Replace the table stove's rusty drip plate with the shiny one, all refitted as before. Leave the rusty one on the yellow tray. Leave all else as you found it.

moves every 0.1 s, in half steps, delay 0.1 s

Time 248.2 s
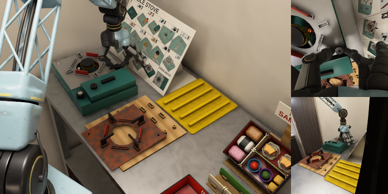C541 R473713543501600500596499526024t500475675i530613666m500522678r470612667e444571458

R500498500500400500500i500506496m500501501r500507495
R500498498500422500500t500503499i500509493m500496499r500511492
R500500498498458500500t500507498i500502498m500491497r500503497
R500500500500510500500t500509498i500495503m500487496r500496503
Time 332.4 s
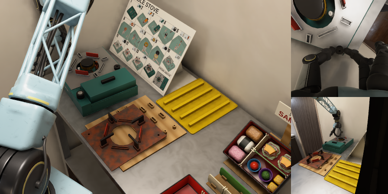C541 R410713552501600500454500411027t500474676i530610668m500524677r470611668e460587465

R500500500500436502500t500504499i500513491m500495499r500512491
R500500500500470502500t500508498i500503498m500490498r500502498
R502500498500520500500t500509497i500494505m500488496r500494505
R500500500500564498500t500507498i500492506r500492506
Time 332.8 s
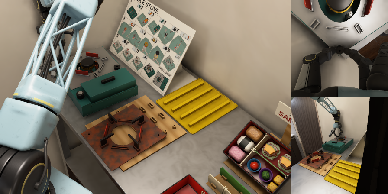C541 R410713552500600499481499402022t500476675i530619662m500521677r470618662e463590465

R500498500500586498500t500508498i500492506m500489497r500492506
R500498500500592500500i500493505r500493505
R502500500500586500500t500506499m500492498e476482497
R500498500500558500500t500502499i500501499m500497499r500501499
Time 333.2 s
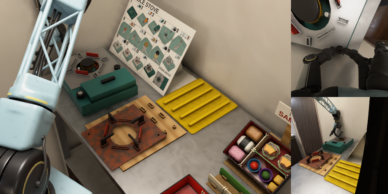C541 R410713552500600499426500433021t500477675i530610669m500521677r470610669e457585464

Rt500499500i500504497m500500499r500505497
R500500498500472500500m500500499
R500500498500430500500t500499499m500500499
R502500500500412500500t500499500m500501500
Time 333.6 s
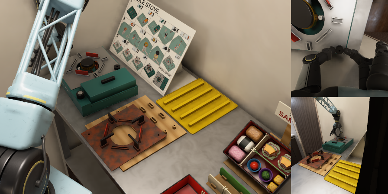C541 R410713551501600499425500434024t500475676i530613667m500523677r470614666e456584464

R500500500502408500500t500499499
R500500500502418500500t500501500i500511491m500499500r500510491
R500500500500448500500t500505499i500507494m500494499r500507494
R500498500500488500500t500508498i500499501m500489497r500500499
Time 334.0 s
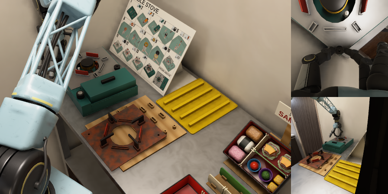C541 R410713551501600500479500402026t500475675i530618662m500523677r470618663e462588465

R500500500500536500500i500492506m500489497r500492506
R500500500500572500500t500507498m500489497e482488498
R500498500500588500500t500508498i500492506r500492505
R500500500500590500500i500492505r500492505
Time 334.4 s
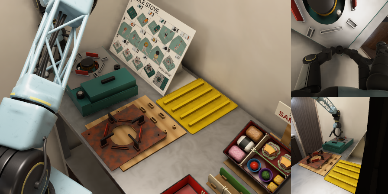C541 R410713552501600500448500414021t500477675i530613667m500521677r470613666e460587465

R500500500500578500500t500504499i500496502m500493498r500497502
R500498500500550500500t500501500i500503498m500499500r500503498
R500500500500508500500t500499500i500506496m500501500r500506497
R500500500500456500500
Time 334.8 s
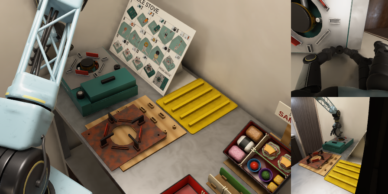C541 R410713552501600500415500447023t500477675i530610668m500523678r470610668e455584464

R500500500500422500500t500499499m500500499
R502500498500410500500t500499500m500501500r500499500
R500500498500408500500t500499500r500501499
R500500500500426500500t500502500i500511491m500497500r500510491
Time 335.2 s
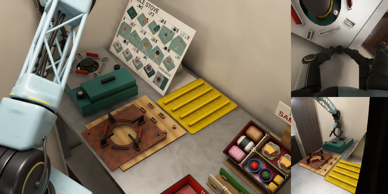C541 R410713552501600500457500410026t500475675i530613667m500524677r470613667e459587464

R500500500500458500500t500506499i500506496m500492498r500505496
R500498500500484500500t500508497i500496503m500488496r500495503
Rt500507498i500492506r500492506
Rt500508498i500492506m500489497r500492506
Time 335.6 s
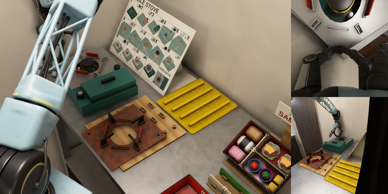C541 R410713552501600500484500401022t500477675i530615665m500521677r470615664e463589465

Ri500492505r500492505
Ri500492505r500492505
R500500500500520500500i500493504m500489496r500492505
R500500500500554500500i500494504r500492505
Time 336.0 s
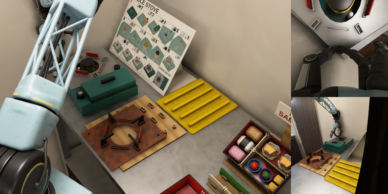C541 R410713552501600500482500402021t500477675i530606671m500521677r470606671e463589465

R500500498500578500500i500494503r500492504
R500500500500588500500e476482497
R500500500500590500500i500499500
R500500500500570500500t500503499m500495499r500501500
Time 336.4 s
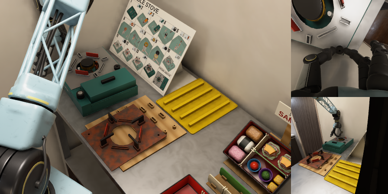C541 R410713552501600500431500428021t500477675i530599675m500522677r470597675e458586464

R500498500500538500500t500499500i500503499m500499500r500503499
R500500500500492500500m500501500
R500500500500444500500t500499500i500501500
R500500500500416500500t500499500m500501500
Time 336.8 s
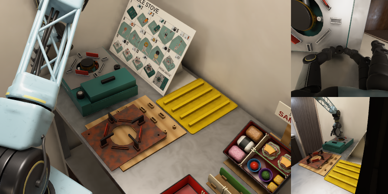C541 R410713552501600500421500438024t500476676i530602673m500523678r470599675e455584464

R500500498500408500500t500499500m500501500
R500500498500410500500i500516489r500520487
R500500500500436500500t500504499i500520485m500494499r500523484
R500500500500470502500t500507498i500511492m500490497r500512492
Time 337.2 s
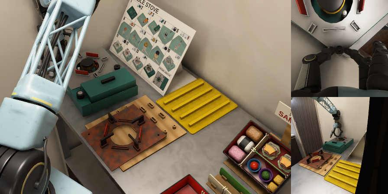C541 R410713551501600500476500403026t500474676i530610669m500524678r470609669e461588465

R500500500500518500500t500509497i500497502m500487496r500495503
R500500500500562500500i500492506m500489496r500492506
R500498500500584500500t500508498i500492505r500492505e478482495
R500498500500590500500i500492505m500489496r500492505
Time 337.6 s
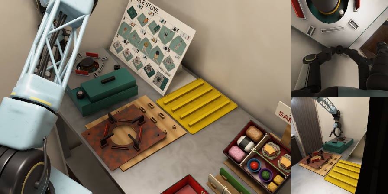C541 R410713552501600500454500411021t500477675i530612667m500521677r470611667e461588465

R500498500500586498500t500506498m500491497
R500498500500562498500t500502499i500501500m500496499r500501500
R500498500500526500500t500499500i500505497m500499500r500505497
R502500500500476502500m500501500
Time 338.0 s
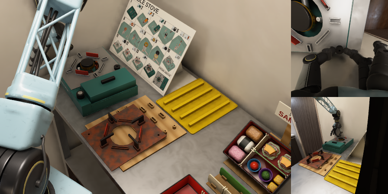C541 R410713552501600500415501447022t500476675i530608670m500522677r470607670e455584464

R500500500500432500500t500499500
R502500498500412500500t500499500m500501500
R500500498500408500500t500498500
R500500500500416502500t500501500i500513490m500498500r500514489
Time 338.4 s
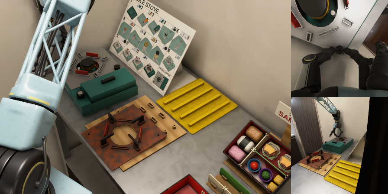C541 R410713552501600500451500413026t500475675i530611667m500524678r470611668e459587464

R500500500500446500500t500505499i500510493m500493498r500511492
R500498500500484500500t500508498i500499500m500488496r500501500
R500498498500532500500t500508498i500492506m500488496r500492506
R500500500500570500500t500508497m500488496r500492506e484486498
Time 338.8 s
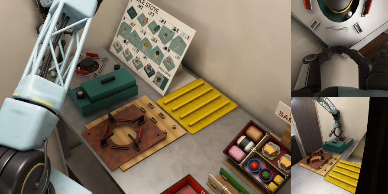C541 R410713552501600499478499402022t500476675i530617664m500521677r470619662e462589465

R500498500500586500500i500492505r500492505
R500498500500590500500i500492505r500492505
R500498500500582498500t500505499i500496503m500492498r500496503
R500498500500552498500t500501500i500503498m500498500r500502499
